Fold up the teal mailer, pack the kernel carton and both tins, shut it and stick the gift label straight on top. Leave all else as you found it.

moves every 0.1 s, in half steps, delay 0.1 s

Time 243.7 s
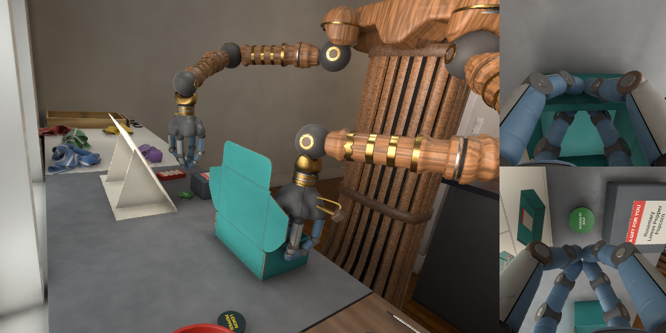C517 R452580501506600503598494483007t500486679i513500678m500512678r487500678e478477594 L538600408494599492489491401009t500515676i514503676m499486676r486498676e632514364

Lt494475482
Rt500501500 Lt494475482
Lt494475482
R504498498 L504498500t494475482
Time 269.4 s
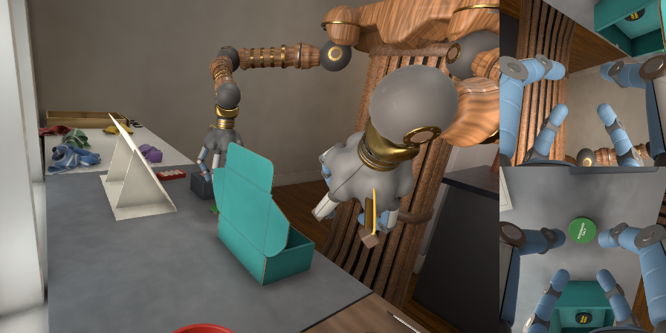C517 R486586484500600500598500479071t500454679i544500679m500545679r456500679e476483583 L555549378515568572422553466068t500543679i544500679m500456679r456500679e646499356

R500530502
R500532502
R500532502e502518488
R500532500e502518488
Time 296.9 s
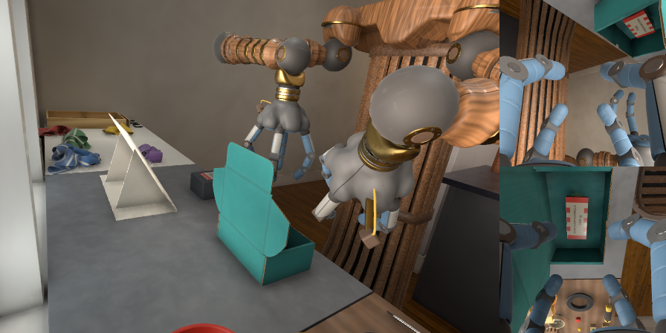C517 R525552432499600499598500478091t500444679i556500679m500555679r444500679e480474526 L555549378515568572422553466068t500543679i544500679m500456679r456500679e646499356

R476398492e502448496 Le490498500
R448428472e504466490
R428464458e508484480
R448490470
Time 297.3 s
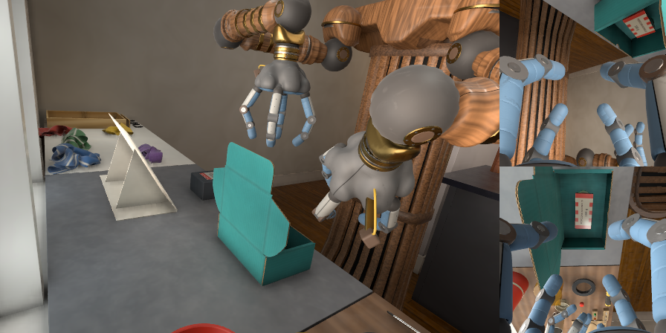C517 R519531428500600500598500479091t500444679i556500679m500555679r444500679e480463525 L556549378515568572422553466068t500543679i544500679m500456679r456500679e646498356

hold
R500498502
hold
hold
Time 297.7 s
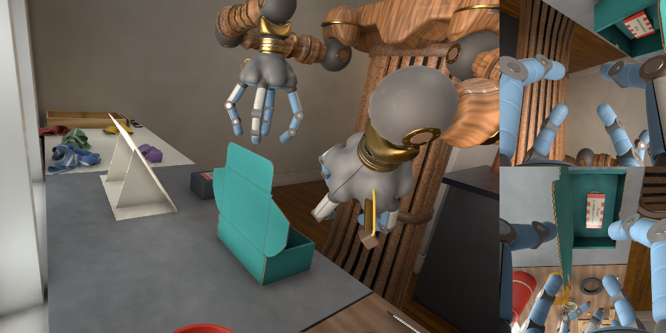C517 R512530424500600501598500479091t500444679i556500679m500555679r444500679e480462524 L555549378515568572422553466068t500543679i544500679m500456679r456500679e646498356

hold
R498504500t500506500i495500500m500495500r506500500
R498508500t500511500i489500500m500489500r512500500
R498510500t500503499i495500499m500496499r505500499
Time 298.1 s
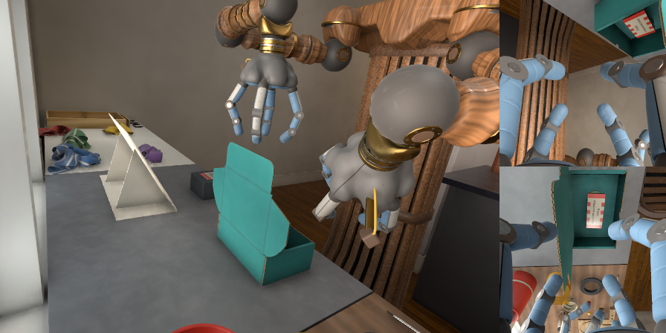C517 R512530424500600500598500479090t500446679i555500679m500555679r445500679e480462524 L556549378515568572422553466068t500543679i544500679m500456679r456500679e646498356

R498508502t500512496i482500495m500482495r518500494
R498508502t500504500i497500500m500498500r503500500
R498508502t500502501i498500501m500499501r502500501
R500508502t500499501i499500501m500500501r500500501
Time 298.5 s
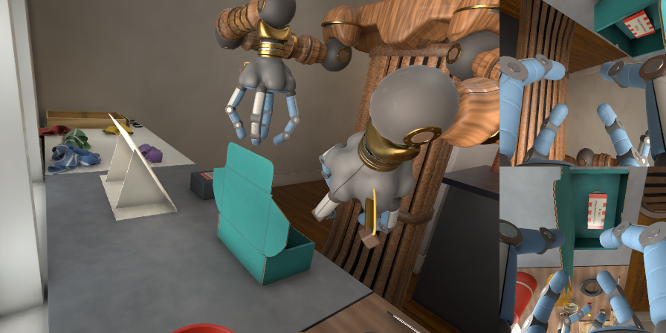C517 R512532423500600500598500479063t500458677i541500676m500541676r460500676e480463523 L555549378515568572422553466068t500543679i544500679m500456679r456500679e646498356

R498510500t500512496i481500494m500481494r518500494
R498514502t500502500i498500500m500498500r502500500
R500516504t500508498i490500497m500490497r510500497
R506512506t500493503i511500504m500511504r489500504
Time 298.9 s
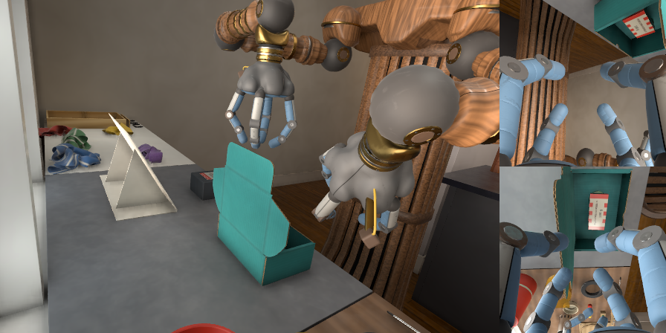C517 R511535423500600500598500479050t500463676i532500675m500533675r467500675e480465523 L555549378515568572422553466068t500543679i544500679m500456679r456500679e646498356

R510506510t500494502
R518508514t500491503i510500503
R522510518t500491503r493500502
R526514522t500491503e498508504
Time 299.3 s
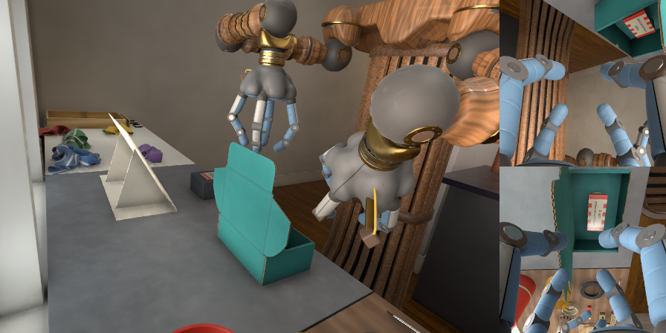C517 R513536424499600500598501479062t500461677i542500679m500543678r461500678e480466523 L556549378515568572422553466068t500543679i544500679m500456679r456500679e646498356

R528520524r494500502e498508506
R528526524t500491504r493500502
R526534522t500490504r492500502
R518550516t500489504
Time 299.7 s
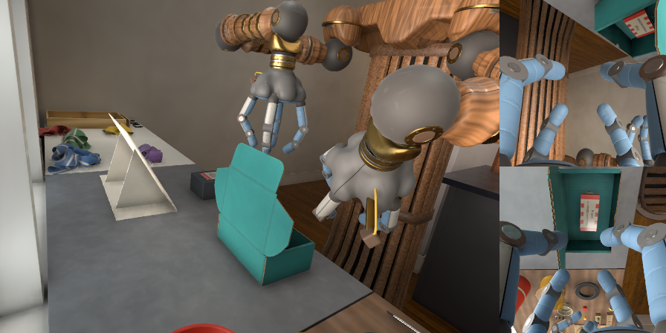C517 R519537428498600499598502479064t500460677i544500679m500544679r460500678e480465525 L556549378515568572422553466068t500543679i544500679m500456679r456500679e646498356

R508560510t500494502r495500501
R504552506t500503499r502500500
R502552504t500506498r503500499e502532500
R502554504e504530496
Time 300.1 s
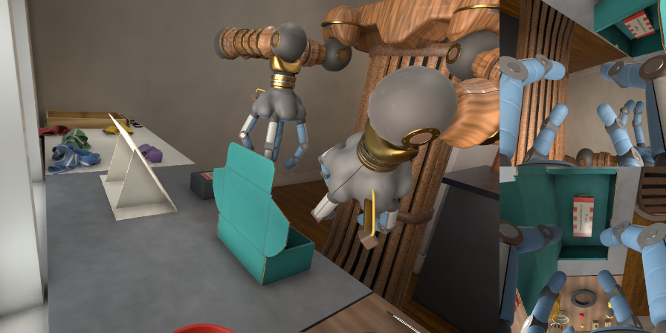C517 R521549430500600500598500479073t500451680i544500679m500544679r453500680e480473525 L555549378515568572422553466068t500543679i544500679m500456679r456500679e646498356

R500556504e504530496
R500554502r501500500
R500548502
R502540502
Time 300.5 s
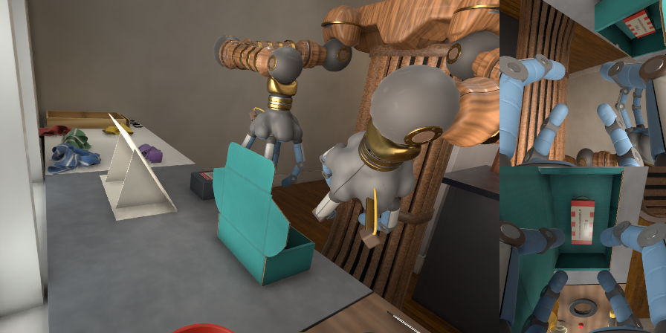C517 R521561430500600500598500479068t500456679i544500679m500544679r455500679e480479525 L556549378515568572422553466068t500543679i544500679m500456679r456500679e646498356

R500532504
R500516504
R502498504
R506470506
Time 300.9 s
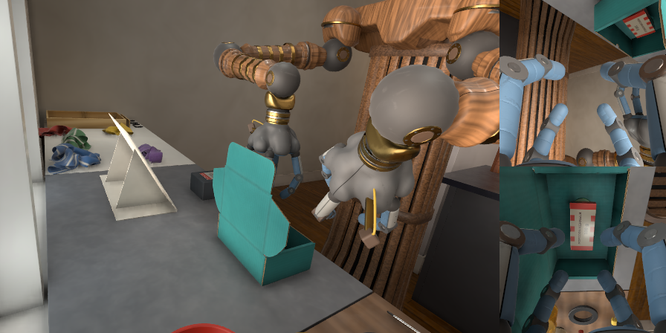C517 R521569430500600500598500479068t500456679i544500679m500544679r456500679e481484525 L555549378515568572422553466068t500543679i544500679m500456679r456500679e646498356

R510442510e496470500
R512420512e496452496
R512412510
R504418504
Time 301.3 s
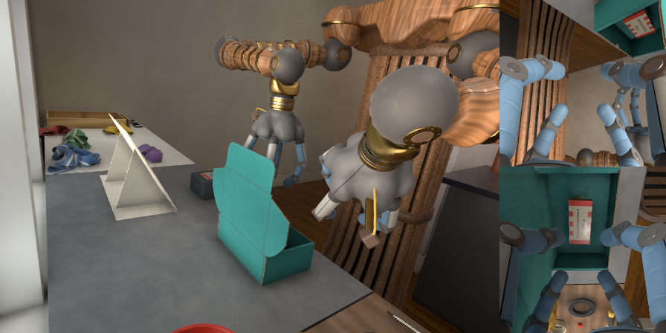C517 R523558431500600500598500478068t500456679i544500679m500544679r456500679e480477526 L555549378515568572422553466068t500543679i544500679m500456679r456500679e646498356

R494426498
R498426502e500460496
R508428508e500458496 Le490502502
R508452508
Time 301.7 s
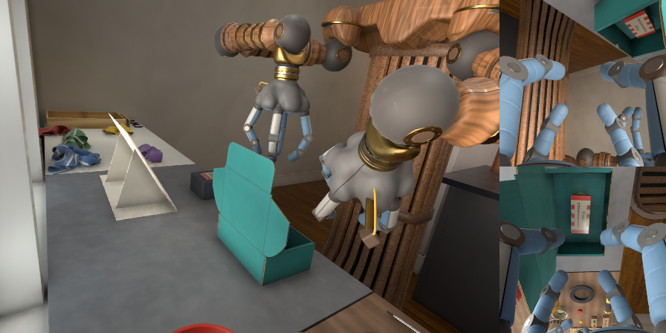C517 R523543431500600500598500479068t500456679i544500679m500544679r456500679e479468526 L556549378515568572422553466068t500543679i544500679m500456679r456500679e646498356

hold
hold
hold
R500498504
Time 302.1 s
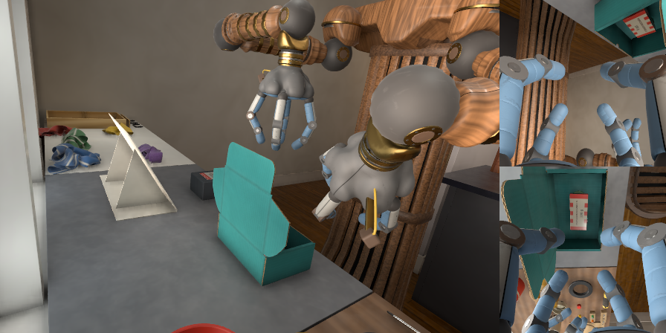C517 R524535431500600500598500479068t500456679i544500679m500544679r456500679e479465526 L556549378515568572422553466068t500543679i544500679m500456679r456500679e646499356

hold
hold
hold
hold
R484490494
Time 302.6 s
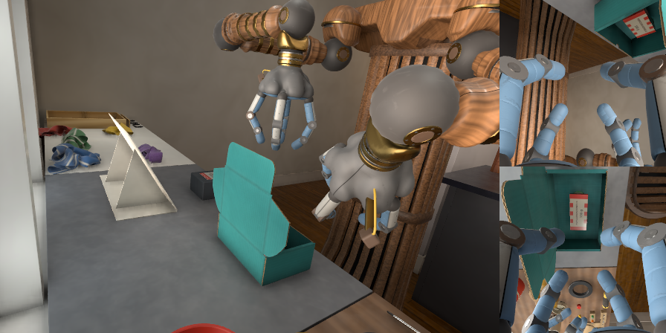C517 R524535431500600500598500479068t500456679i544500679m500544679r456500679e479465526 L556549378515568572422553466068t500543679i544500679m500456679r456500679e646499356

R468482484
R462482478
R462490476500498500500
R460498476e506500484
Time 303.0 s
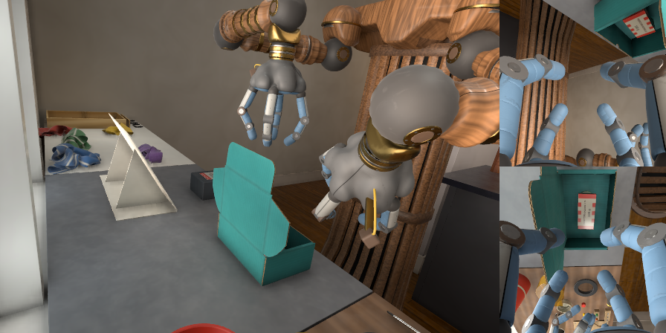C517 R517532427500600500598500479068t500456679i544500679m500544679r456500679e480464525 L555549378515568572422553466068t500543679i544500679m500456679r456500679e646499356

R464504478e506502484
R478512490e504510488
R494520500e502516494
R500520504e500512500
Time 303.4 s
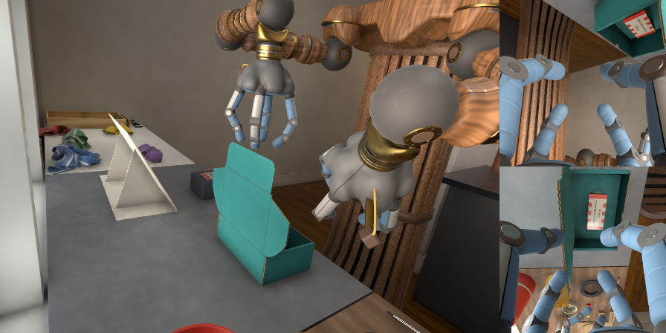C517 R511533423501600501598500480068t500456679i544500679m500544679r456500679e480464523 L555549378515568572422553466068t500543679i544500679m500456679r456500679e646498356

R502514506
R502510506
R502512506
Rr498498502
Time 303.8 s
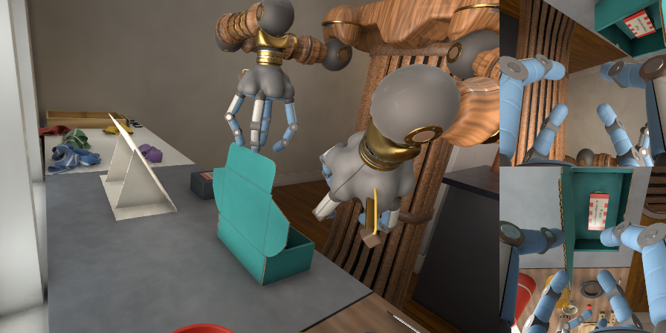C517 R511536423500600499598500480068t500456679i544500679m500544679r458502677e480466523 L556549378515568572422553466068t500543679i544500679m500456679r456500679e646498356

Rr496497502
Rr495497503
Rr495496503
Rr494496503
R506510508r494496504
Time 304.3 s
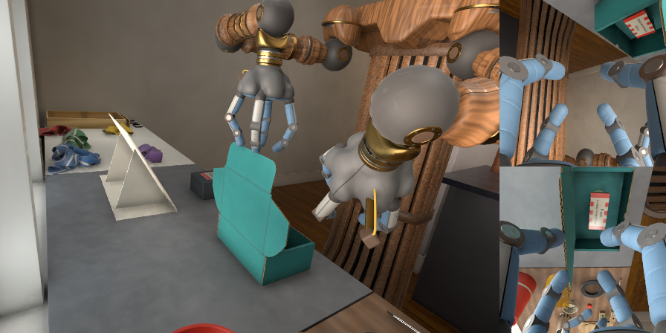C517 R511536423500600498598500480068t500456679i544500679m500544679r459502677e480466524 L556549378515568572422553466068t500543679i544500679m500456679r456500679e646498356

R510510512r494496504
R516512516r493496504
R518514518
R522516520
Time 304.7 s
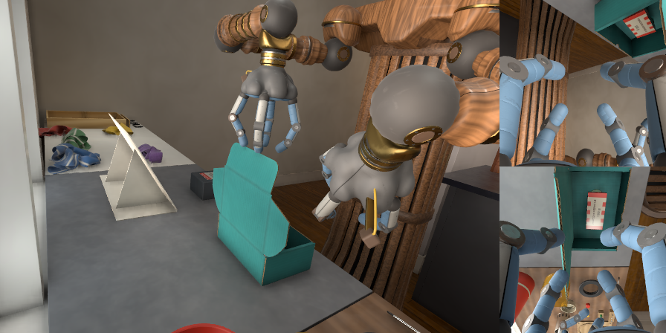C517 R514536425500600498598500480068t500456679i544500679m500544679r458500678e480466525 L556549378515568572422553466068t500543679i544500679m500456679r456500679e646498356

R524520522r493497504
R522526522
R518528518r492497504e500510490
R512522512
